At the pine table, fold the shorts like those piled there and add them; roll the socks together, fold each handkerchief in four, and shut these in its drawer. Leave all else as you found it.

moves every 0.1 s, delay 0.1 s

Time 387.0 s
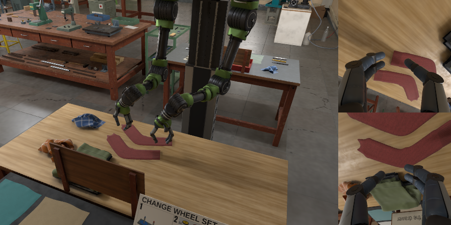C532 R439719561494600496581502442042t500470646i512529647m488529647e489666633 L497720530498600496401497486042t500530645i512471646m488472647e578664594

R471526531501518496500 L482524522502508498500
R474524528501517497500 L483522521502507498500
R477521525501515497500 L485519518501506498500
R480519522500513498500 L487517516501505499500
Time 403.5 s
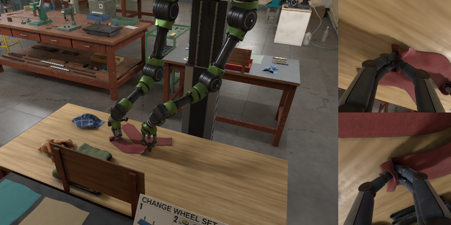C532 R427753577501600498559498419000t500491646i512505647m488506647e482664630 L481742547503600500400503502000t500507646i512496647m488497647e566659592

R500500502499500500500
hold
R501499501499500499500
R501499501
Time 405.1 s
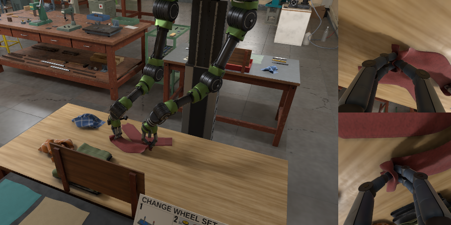C532 R428750577502600497559496420000t500491646i512505647m488506647e483665633 L482740548503600500400503502000t500507646i512496647m488497647e569660594

R505482501 L507491510
R506481502 L508491511
R506481503 L509491511
R507481505 L509491511
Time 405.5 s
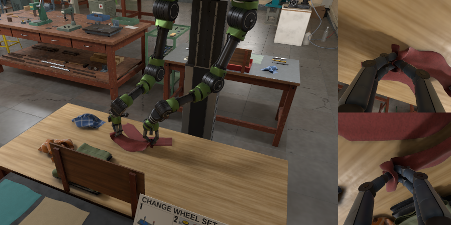C532 R429744578502600497559496420000t500491646i512505647m488506647e485666635 L484737552503600500400503502000t500507646i512496647m488497647e572663597

R507482506 L509491511
R509483507500502500500 L509491511
R510485508500503500500 L509492511
R511486509500503500500 L509493511
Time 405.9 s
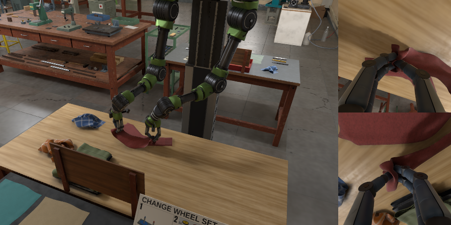C532 R431738580502600497558496419000t500491646i512505647m488506647e488667639 L487734555503600500400503502000t500507646i512496647m488497647e577665600

R512488511501503500500 L509495512
R513490512501503500500 L510497513
R514491512500504500500 L509499513
R514495513500503500500 L509502512
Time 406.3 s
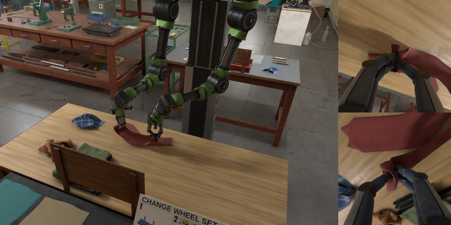C532 R435734583502600498555497417000t500491646i512505647m488506647e491668643 L490733559503600500400503502000t500507646i512496647m488497647e581666603

R514498514500502500500 L508504512
R513503515 L508507511
R511506514 L507509511
R509510514 L507510510
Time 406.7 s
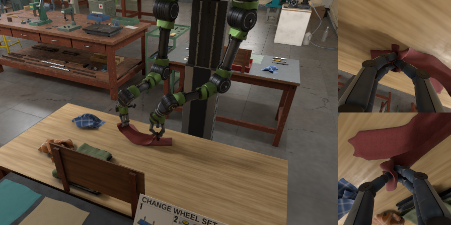C532 R440734588502600497553497415000t500491646i512505647m488506647e494669648 L493735563503600500400503502000t500507646i512496647m488497647e584667605

R506511513 L506511510
R505512512 L505510508
R504511510 L504509507
R504510508 L504508506
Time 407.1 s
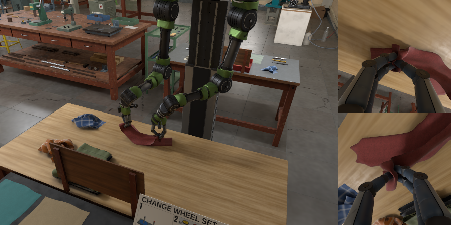C532 R442738592502600497553497415000t500491646i512505647m488506647e496669651 L494739566503600500400503502000t500507646i512496647m488497647e585667607

R503509507 L503507505
R503507506 L503506504
R502505504 L502504503
L502502502
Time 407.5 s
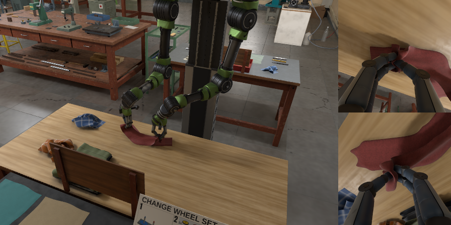C532 R443741594502600498553497415000t500491646i512505647m488506647e497669652 L495741567503600500400503502000t500507646i512496647m488497647e586668607

hold
hold
hold
R501501502500500501500 L502501501
R502503503 L503503503500500501500
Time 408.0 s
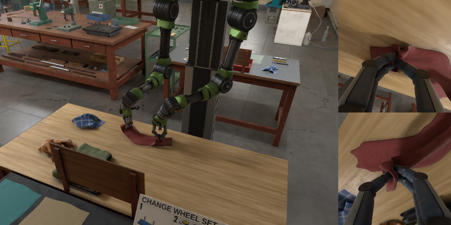C532 R443742594502600498553497415000t500491646i512505647m488506647e497669652 L495742568503600500400503502000t500507646i512496647m488497647e586668607

R503507506501500501500 L504507505
R504509507 L505509507
R504511508501500501500 L505511508500500502500
R504512508501500501500 L505512508
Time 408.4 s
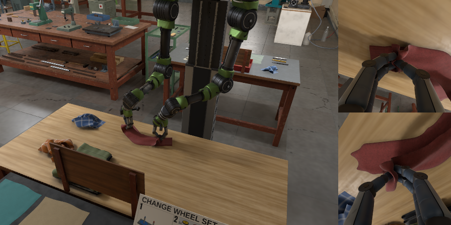C532 R444745596501600499553498415000t500491646i512505647m488506647e498669653 L497745570502600500400502502000t500507646i512496647m488497647e588668608

R504512509 L505513508
R504512509501500501500 L505512508500501502500
R504512508 L505512508
R503512507 L504512508
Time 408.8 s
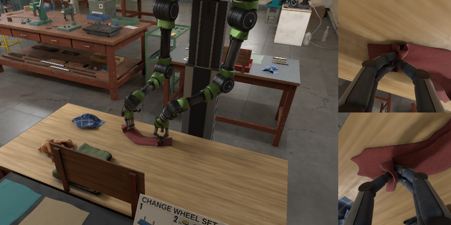C532 R445749599500600500553500415000t500491646i512505647m488506647e498669655 L498749572500600500400500503000t500507646i512496647m488497647e590668609

R503510506 L503510507
R502508505 L502507505
L502504503
hold
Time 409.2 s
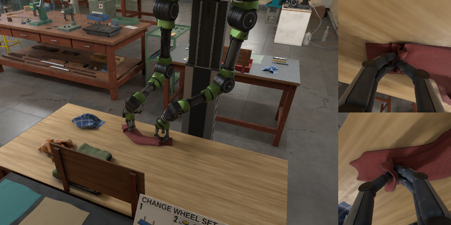C532 R445752601500600500553500415000t500491646i512505647m488506647e499669655 L499752574500600500400500503000t500507645i512496647m488497647e590668610

L501501501
hold
R501500501
hold
R501500502499500499500t500526484i500481489m500481489 L501501501500500498500t500475485i500518489m500521488
R500500502497500498500t500506494i500499496m500499496 L501501501500500495500t500495494i500500496m500501496
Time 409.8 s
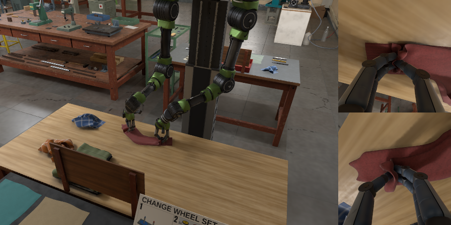C532 R445752601500600500553500415000t500491646i512505647m488506647e499669655 L499752574500600500400500503000t500507645i512496647m488497647e590668610

R499500503496500497500t500482500i500521500m500520500 L502501501500500495500t500519500i500482500m500478500
R499500503t500473500i500526500m500527500 L503501500t500523501i500476501m500474500
R499500504500500500500t500471501i500530500m500529501 L504500500t500531501i500472501m500473500
R499499504t500485500i500516500m500516500 L505499500499500501500t500525500i500479500m500476499
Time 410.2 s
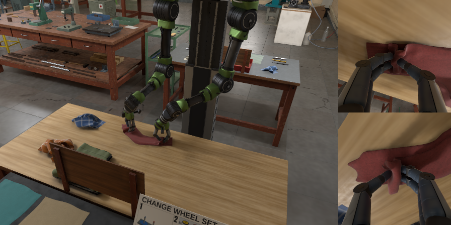C532 R445753601503600496553495415033t500473645i512524647m488524646e499669656 L499753574504600500400504503026t500522645i512479647m488479647e588668609

R499499503t500495500i500507500m500506500 L506500501t500520499i500489499m500487499
R499499503i500501500 L505500501t500512499i500497500m500496500
R499500504501500501500m500499500 L504500500500500501500m500502500
R499500504 L504500500t500501500
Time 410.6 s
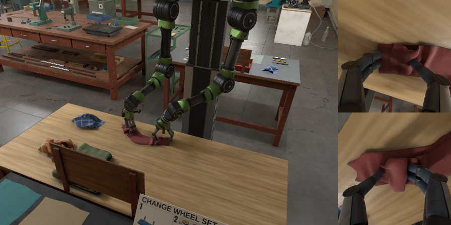C532 R444753602502600497553497415053t500465645i512534646m488535646e499669656 L501753574503600499400503503064t500545644i512465646m488463646e590668610

R499500504 L504500500t500498501i500501500m500502500
R499499504 L505499501500500501500t500496501
R499499504 L505499501t500494501
R498499504 L505500501t500493501
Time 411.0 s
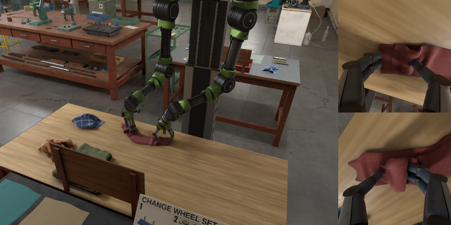C532 R444753604502600498553498415053t500465645i512534646m488534646e500669657 L502753574502600500400502503061t500543645i512466646m488465646e592669611

L504500500t500493501
R498500503 L504500500t500494500
R499500503501500501500t500500501 L505500500t500495500
R499499504 L505500501t500496500
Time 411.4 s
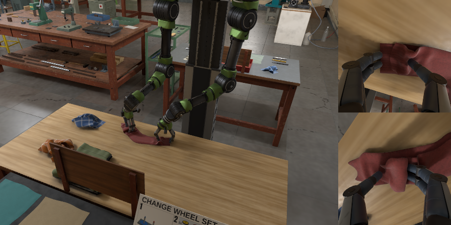C532 R443753605501600498553498415053t500465645i512534646m488534646e500669657 L503753574502600500400502503054t500537646i512466646m488465646e593669611

R499499504 L505500501t500496500
R499499504i500499500 L505500501
R499500503 L505500501t500498500
R499500503 L504500501
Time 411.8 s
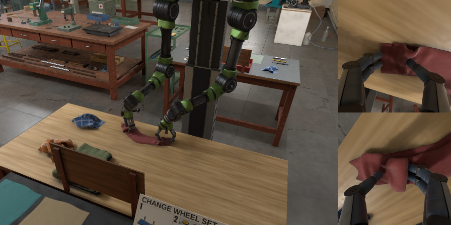C532 R442753606501600499553499415052t500465646i512534646m488534646e500669657 L505753574502600500400502503051t500534646i512466646m488465646e594669612

R499498502 L503498501t500499500
R500495502 L502494500
R500490501t500499499 L501489500
R501486501 L501483500t500500499
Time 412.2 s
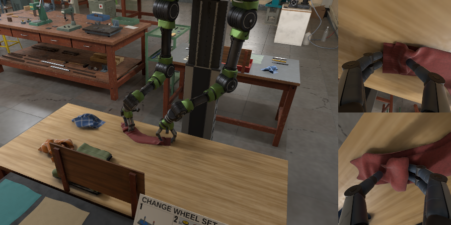C532 R442752606501600499553499415052t500465646i512534646m488534646e500669658 L505752574502600500400502503051t500534646i512466646m488465646e595669612

R500483501 L501478500500499501500t500501500
R500481502 L502476500t500502500
R499481503 L503476500
R498481505 L503476500
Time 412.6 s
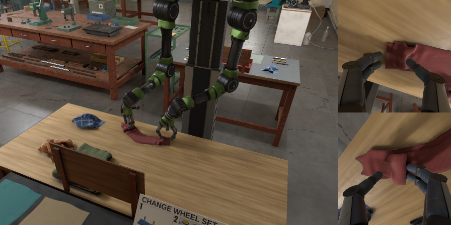C532 R442746607501600499553499415052t500464645i512534646m488534646e502669659 L506744574501600500400501502052t500534645i512466646m488465646e597669613

R497482506 L504476499
R496483507 L505477499
R496485508 L505480499
R496488507 L505484499
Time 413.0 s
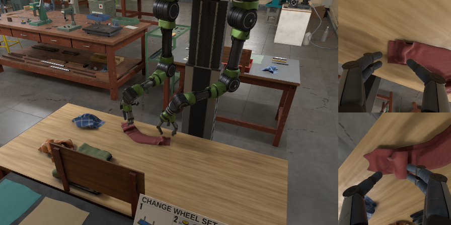C532 R440740609501600499553499415052t500464645i512534646m488534646e503669661 L507736573501600500400501502052t500535645i512466646m488465646e599669614

R497492505 L503488500
R499496503
hold
hold
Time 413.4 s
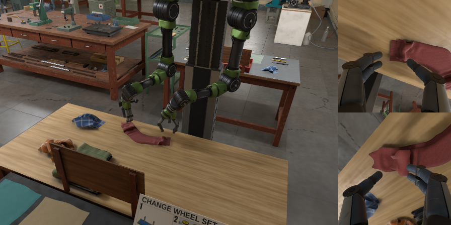C532 R439738610501600499553499415052t500464645i512534646m488534646e503669661 L508733573501600500400501502052t500535645i512466646m488465646e600669615

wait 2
R501498501499501500500t500499500i500502500m500501500
R500497500498503500500
R500497500497504501500
R500498499497505501500
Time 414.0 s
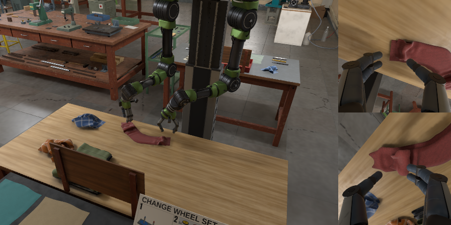C532 R439737610501600498552498414054t500464645i512535646m488535646e504669661 L507733573501600500400501502052t500535645i512466646m488465646e600669615

R499499498496507501500
R499500497495508501500
R498500496494510501500
R498500495493511501500
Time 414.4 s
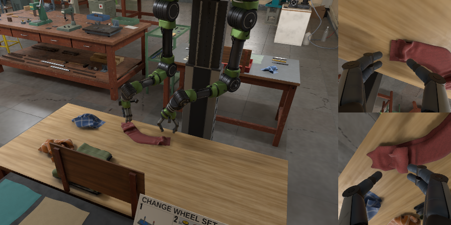C532 R439737609499600493544494411054t500464645i512536646m488535646e504669661 L507733573501600500400501502052t500535645i512466646m488465646e600669615

R498499495492512502500
R498499495492513502500
R497500495491515502500
R496500495491517501500
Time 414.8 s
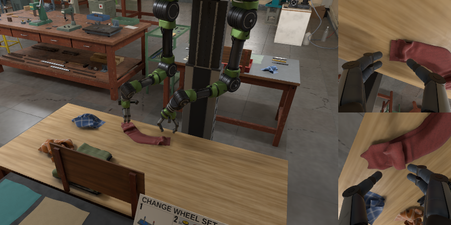C532 R437737607495599484531486406054t500464645i512536646m488535646e504669662 L507733573501600500400501502052t500535645i512466646m488465646e600669615

R495500495491518501500
R495499495490519501500
R494499495490520502500
R494499496490521502500
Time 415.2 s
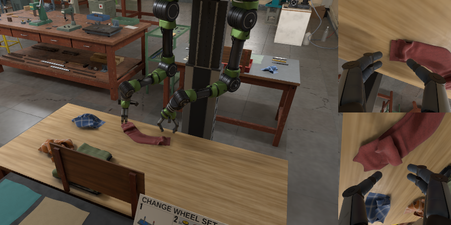C532 R435737604489596475510476404054t500464645i512536646m488535646e505669662 L507733573501600500400501502052t500535645i512466646m488465646e600669615

R494499497491521501500
R494499498491521500500
R494498499492521500500
R494498500492521500500
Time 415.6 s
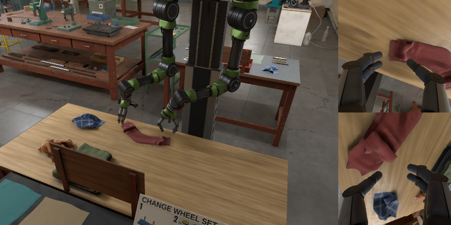C532 R433737603480593468486465407054t500464645i512536646m488535646e505669662 L507733573501600500400501502052t500535645i512466646m488465646e600669615

R494499501492522500500
R494499501492522500500
R494499502493522499500
R495498503493522499500
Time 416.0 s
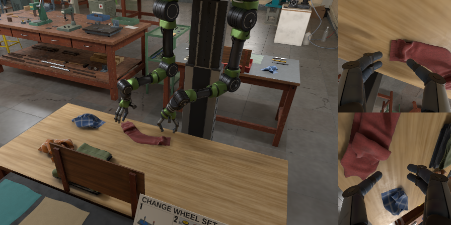C532 R430737603471590466463457418054t500464645i512536646m488535646e506669662 L507733573501600500400501502052t500535645i512466646m488465646e600669615

R495499504494522498500
R495499504494522498500
R496499505494522497500
R496499506494523497500
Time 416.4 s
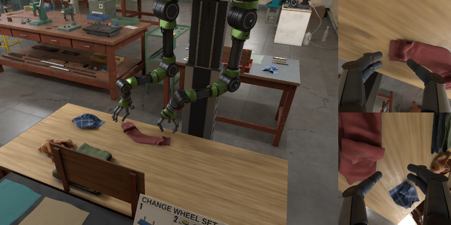C532 R428737604464588468442452434054t500464645i512536646m488535646e506669662 L507733573501600500400501502052t500535645i512466646m488465646e600669615

R497500507494523497500
R497500506495523497500
R498500507495522497500
R499500507496522496500
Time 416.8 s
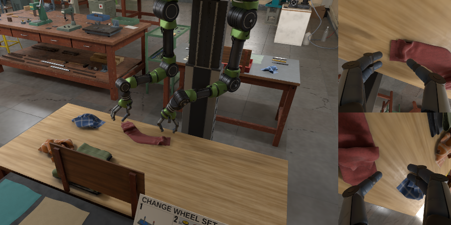C532 R426737606459587473424451457054t500464645i512536646m488535646e507669661 L507733573501600500400501502052t500535645i512466646m488465646e600669615

R500501508496522495500
R500501508496523495500
R501501508496523495500
R502501508496523494500
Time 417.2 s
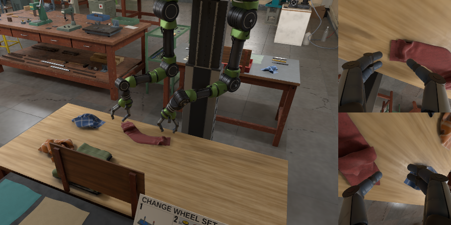C532 R426737609458588480413454481054t500464645i512536646m488535646e507669661 L507733573501600500400501502052t500535645i512466646m488465646e600669615

R503501508496522494500
R503502508496522494500
R504502508497522493500
R505502508497522492500
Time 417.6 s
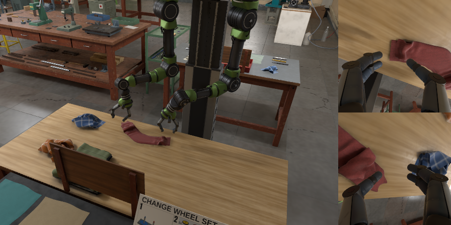C532 R427738612460591487409460508054t500464645i512536646m488535646e508669661 L507733573501600500400501502052t500535645i512466646m488465646e600669615

R506501507497522492500
R507501507497522492500
R508501507497521491500
R509501507497521491500
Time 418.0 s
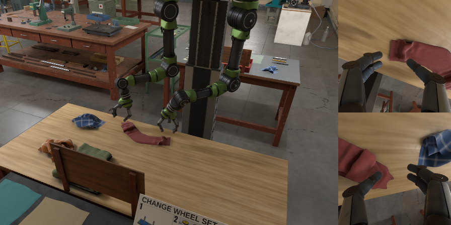C532 R429739614466594494411470534054t500464645i512536646m488535646e508669661 L507733573501600500400501502052t500535645i512466646m488465646e600669615

R509501506498521491500
R510501505498521490500
R510501504498520490500
R510500504498519490500
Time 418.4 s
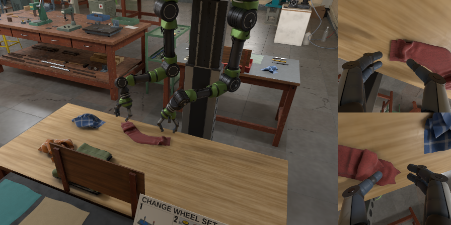C532 R432739616477597499419481556054t500464645i512536646m488535646e509669661 L507733573501600500400501502052t500535645i512466646m488465646e600669615

R509500503498517491500
R509500502498516491500
R509500502498514492500
R508500501498513492500
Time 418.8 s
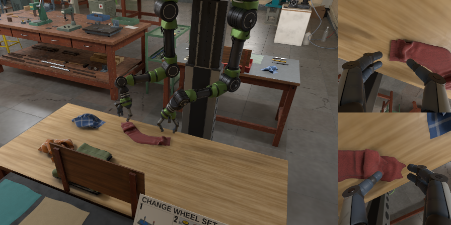C532 R435740617488599500431491572054t500464645i512536646m488535646e509669660 L507733573501600500400501502052t500535645i512466646m488465646e600669615

R508499501498511493500
R507499501499510494500
R506500501499508495500
R505500500499507495500
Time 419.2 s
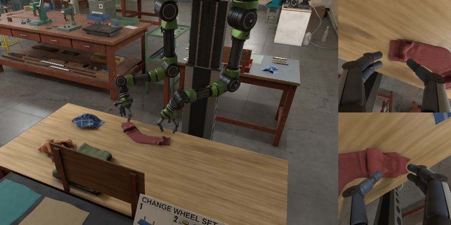C532 R438740617496600499441498581054t500464645i512536646m488535646e510669660 L507733573501600500400501502052t500535645i512466646m488465646e600669615

R505501500499505496500
R504501501500504497500
hold
hold
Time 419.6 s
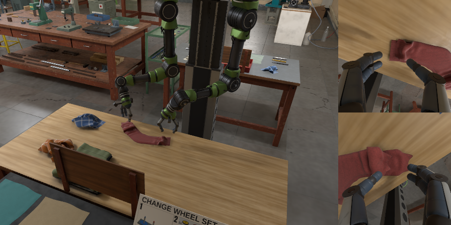C532 R439740617501600499446501584054t500464645i512536646m488535646e509669660 L507733573501600500400501502052t500535645i512466646m488465646e600669615

hold
R501503500
R500508500
R500515500
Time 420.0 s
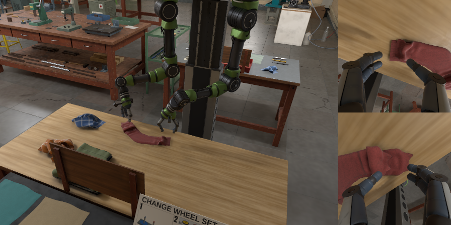C532 R439742617501600499447501585054t500464645i512536646m488535646e509669660 L507733573501600500400501502052t500535645i512466646m488465646e600669615

R500519500
R501521500
R501520500
R501518500
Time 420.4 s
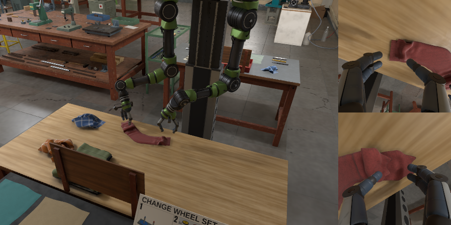C532 R439749616501600499447501585054t500464645i512536646m488535646e507669659 L507733573501600500400501502052t500535645i512466646m488465646e600669615

R501515501
R501509501499501500500
hold
hold
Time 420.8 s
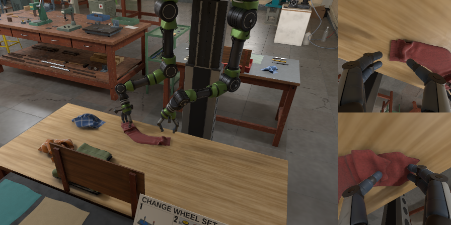C532 R439753616501600498447502585054t500464645i512536646m488535646e506669659 L507733573501600500400501502052t500535645i512466646m488465646e600669615

hold
R502500500t500504500i500496500m500496500
R502499499t500505500m500495500
R502499498i500495500
R502499497t500505500i500496500m500495500
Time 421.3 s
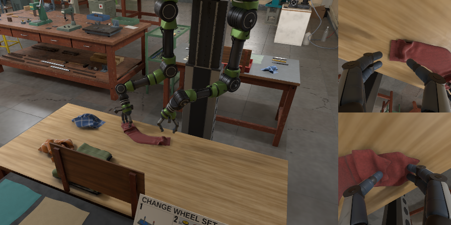C532 R439753616501600498447502585048t500467645i512533646m488532646e506669659 L507733573501600500400501502052t500535645i512466646m488465646e600669615

R503500497t500504500i500495500m500495500
R503499498t500504500m500495500
R503499498t500504500i500496500m500495500
R503499498t500504500i500496500m500496500
